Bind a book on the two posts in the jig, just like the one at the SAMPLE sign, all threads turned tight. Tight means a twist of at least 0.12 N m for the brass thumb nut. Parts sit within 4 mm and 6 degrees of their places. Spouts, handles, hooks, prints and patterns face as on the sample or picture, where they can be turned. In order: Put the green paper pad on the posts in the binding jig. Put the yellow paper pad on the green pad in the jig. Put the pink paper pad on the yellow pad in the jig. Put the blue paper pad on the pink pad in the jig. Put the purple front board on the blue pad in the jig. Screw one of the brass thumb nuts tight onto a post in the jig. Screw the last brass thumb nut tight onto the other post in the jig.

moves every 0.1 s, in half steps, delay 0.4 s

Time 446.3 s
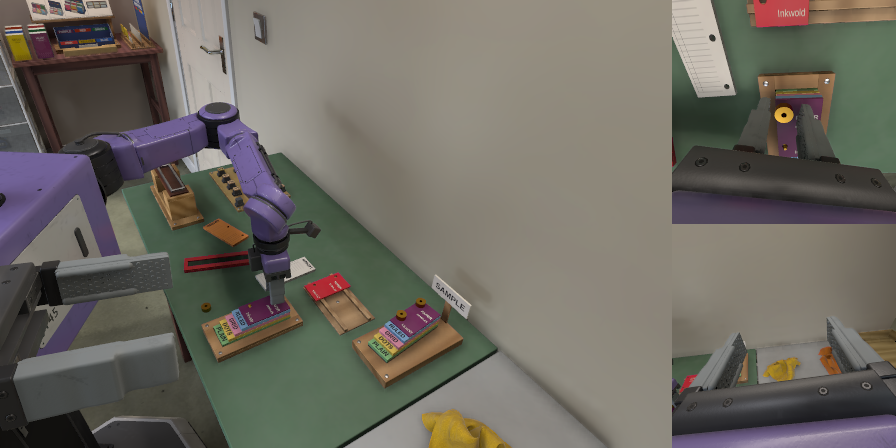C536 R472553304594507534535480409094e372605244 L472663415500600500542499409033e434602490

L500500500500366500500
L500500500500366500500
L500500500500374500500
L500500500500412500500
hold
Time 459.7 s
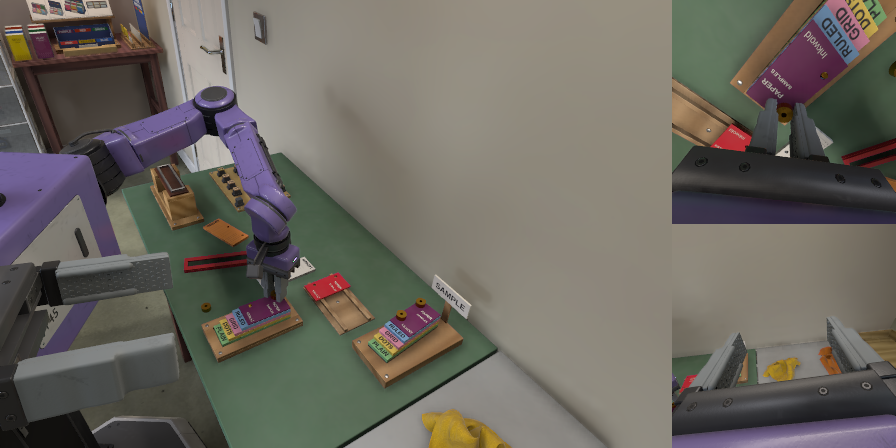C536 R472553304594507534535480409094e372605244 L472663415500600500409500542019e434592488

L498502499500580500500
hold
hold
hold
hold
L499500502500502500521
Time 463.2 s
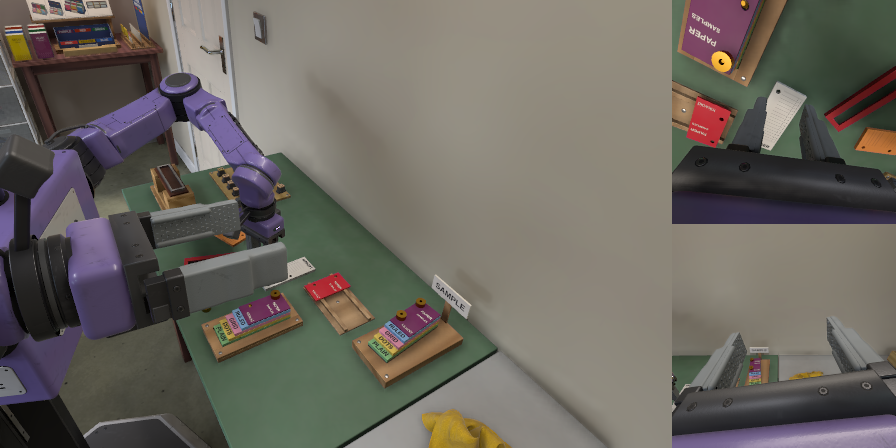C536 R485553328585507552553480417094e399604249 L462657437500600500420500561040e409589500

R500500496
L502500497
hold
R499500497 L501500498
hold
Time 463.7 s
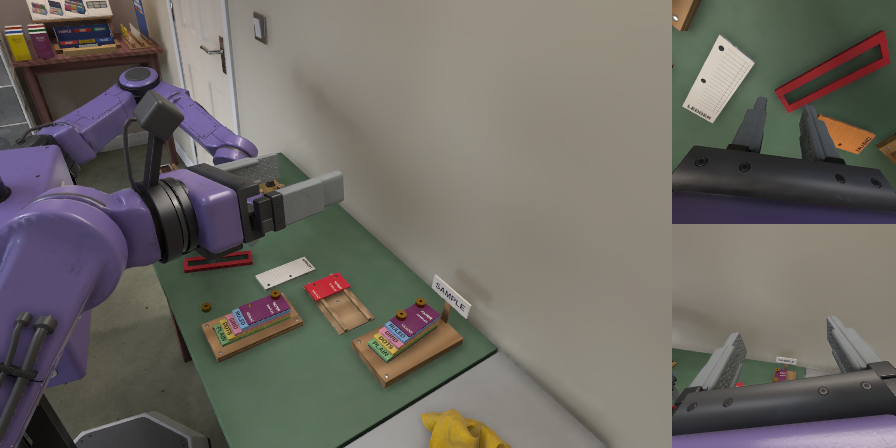C536 R492553352574507567567480429094e422604258 L450657454500600500411500545040e386589507

hold
hold
hold
L496500491500498500500
L490500478500496500500
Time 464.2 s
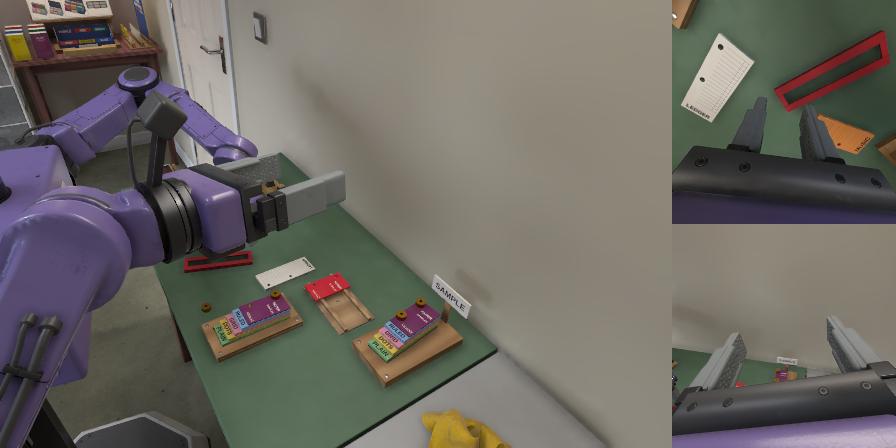C536 R492553351574507567567480429094e422605258 L450657454500600500411500545040e386589507

L481500455500492500500
L474502436500490500500
L464506414500486500500
L458512401500484500500
L455518394500482500500
L455524394498482499500
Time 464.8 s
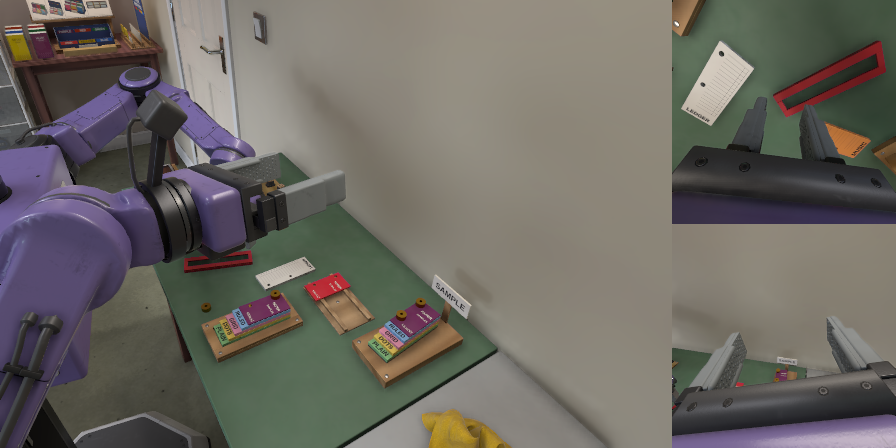C536 R492553351574507567567480429094e422605258 L448657450500600500409500542040e387589506

L461528405497484501500
L467528418497486501500
L475522442499490502500
L482516461500492500500
hold
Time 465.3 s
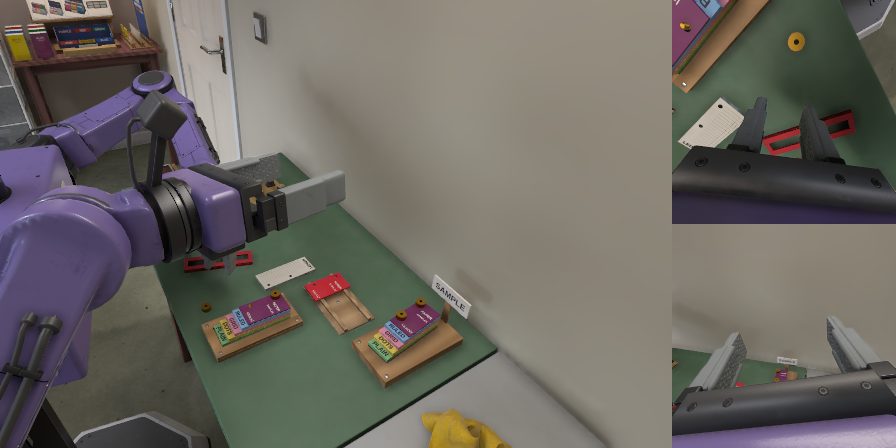C536 R492553351574507567567480429094e422605258 L439660429500600501405500531040e398589500

L495502492498498499500
L498500499
L500500500
hold
hold
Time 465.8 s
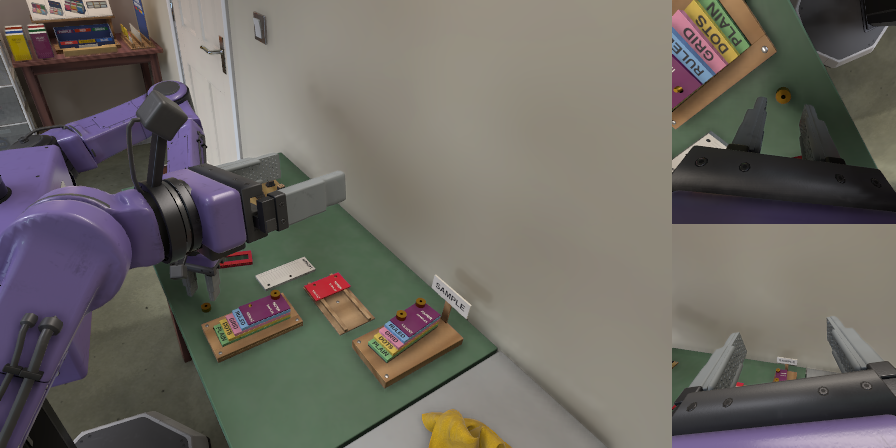C536 R492553351574507567567480429094e422605258 L434665416500600501403500523040e407592493

hold
L500508500
L501516498
L501530498
L504538498
L503538499e509526494
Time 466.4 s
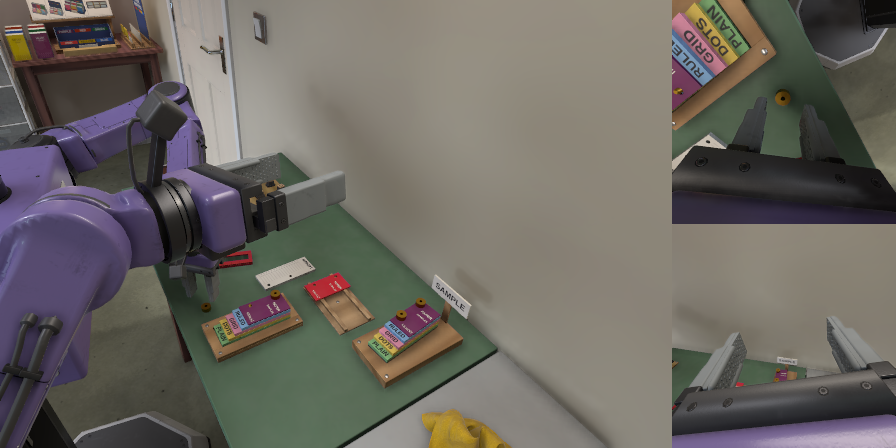C536 R492553351574507567567480429094e422605258 L434665416500600500403500523040e407592493

L501534498
L500524500
L500516500
hold
hold
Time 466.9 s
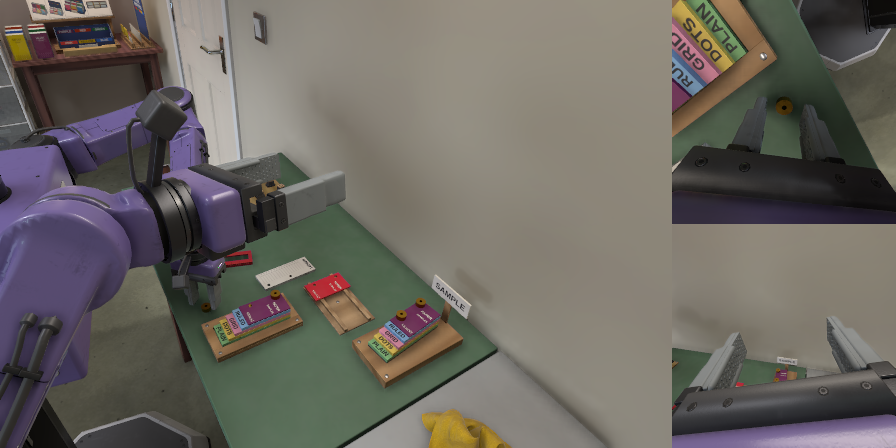C536 R492553351574507567567480429094e422605258 L434671415500600500403500523040e409595492

hold
L500500500500500500460
hold
hold
hold
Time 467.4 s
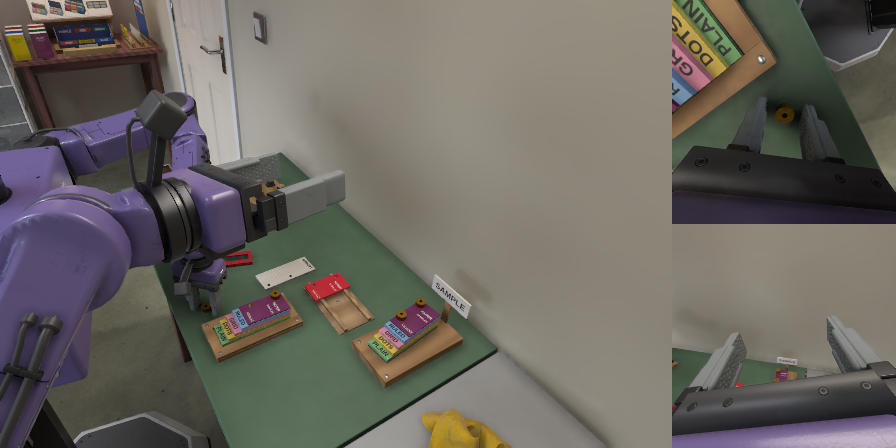C536 R492553351574507567567480429094e423605258 L434675415500600500403500523040e409598492

L500496500
L500490500
L503478499
L511466497
L526454493
L545444485
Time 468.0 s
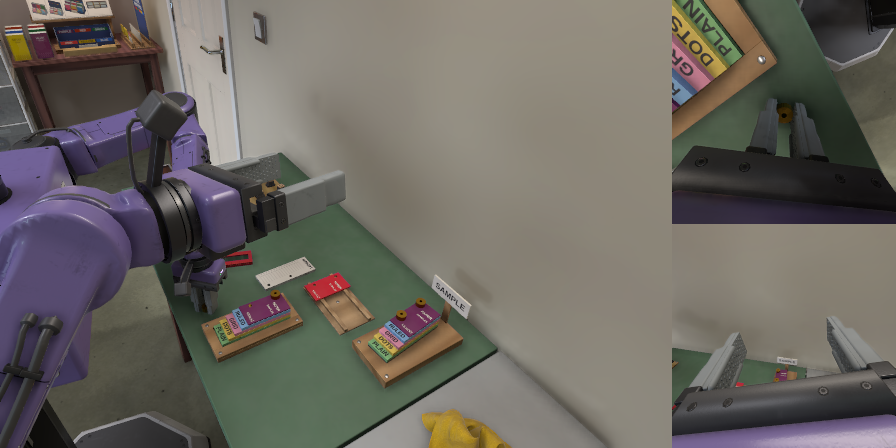C536 R492553351574507567567480429094e423605258 L435675415500600500403500523019e409598492

L565438479
L581438475
L587446474
L581456475501502498500
L566470482
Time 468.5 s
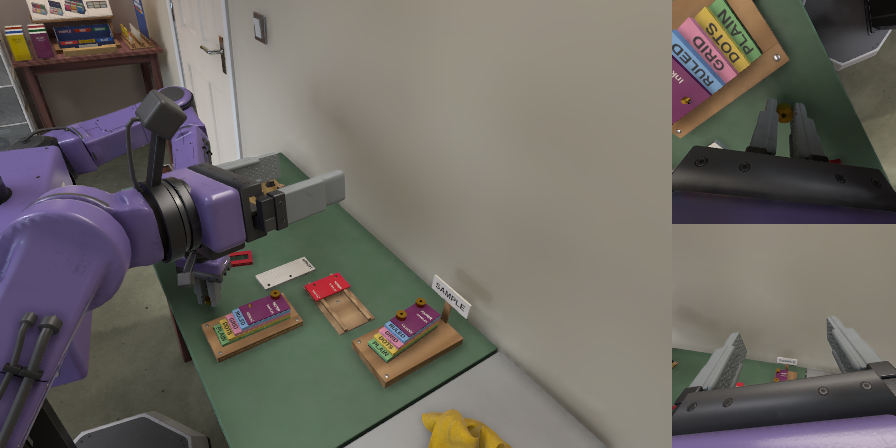C536 R492553351574507567567480429094e423605258 L439667414500600500403500523019e410593491

L546480486
L529488492
hold
hold
hold
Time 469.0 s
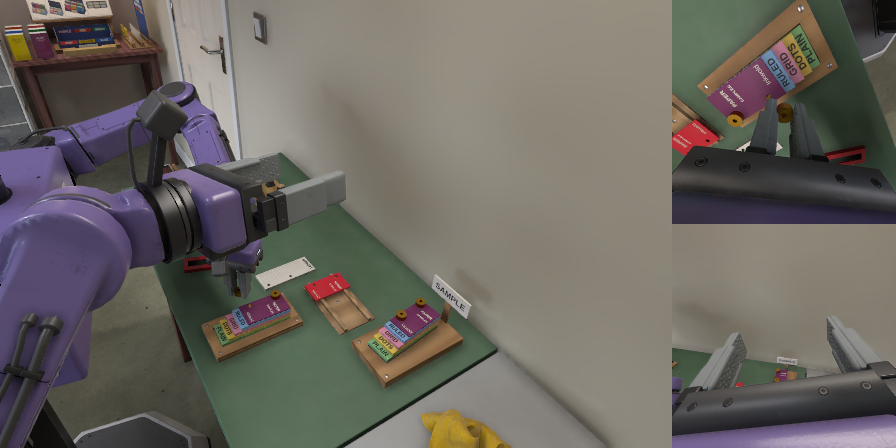C536 R492553351574507567567480429094e423605258 L456655409500600501403500524019e416588481

L500506500
L500512500
L500524500499500502500
L499532502
L499534502
L500530500
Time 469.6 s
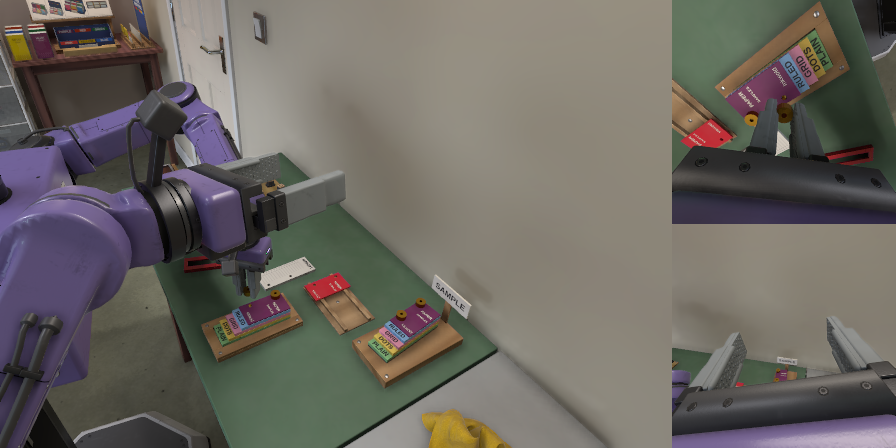C536 R492553351574507567567480429094e423605258 L460654408500600501403500524019e417587479

L498522499
L498516499
L500512500
hold
L500504500
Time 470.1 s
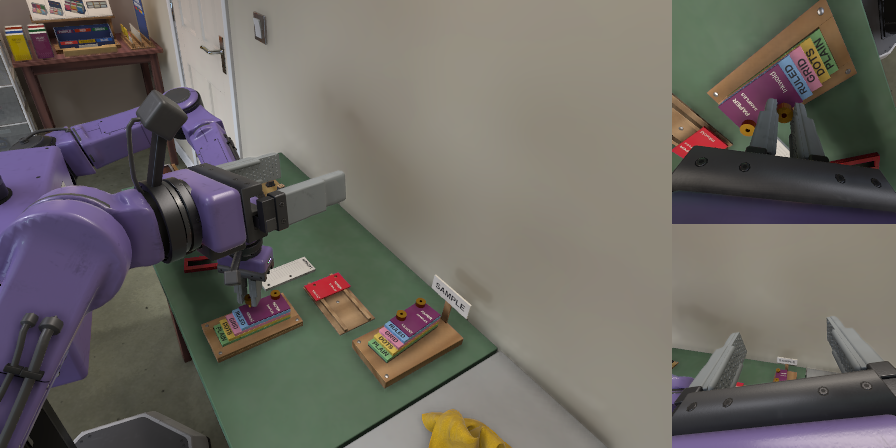C536 R492553351574507567567480429094e423605258 L460660408500600500403500524019e418591479

L500502500500506500500
L500502500500538500500
L500502500500574500500
L500502500500600500500
L500502500500608500500
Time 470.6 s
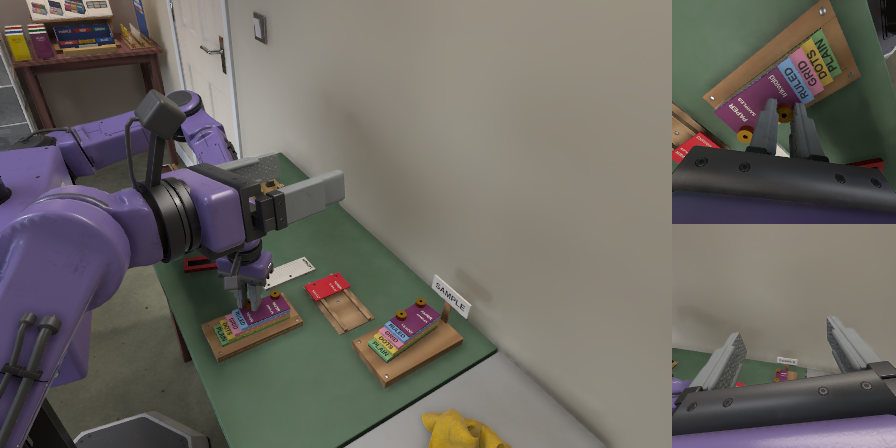C536 R492553351574507567567480429094e423605258 L460663407500600500403500524019e418592479

L500502500500610500500
L500502500500610500500
L500502500500612500500
L500502500500612500500
L500502500500612500500e501496498
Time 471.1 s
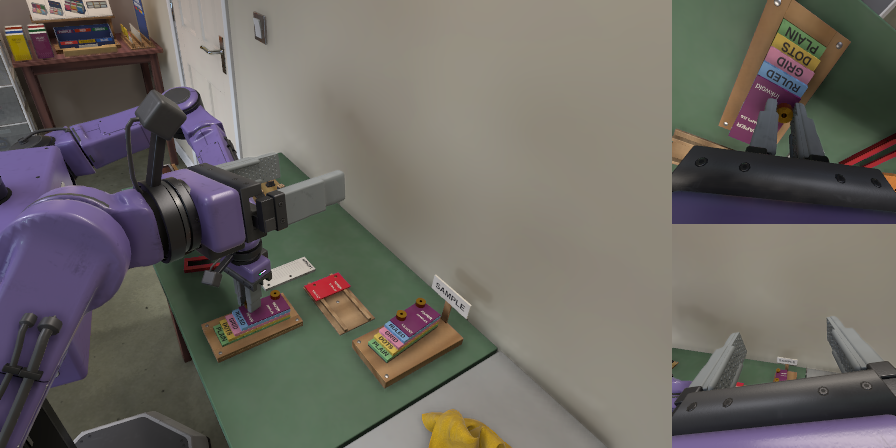C536 R492553351574507567567480429094e423605258 L460663407500600500428500570019e418590478

L500502500500604500500
L500502500500572500500
hold
hold
hold
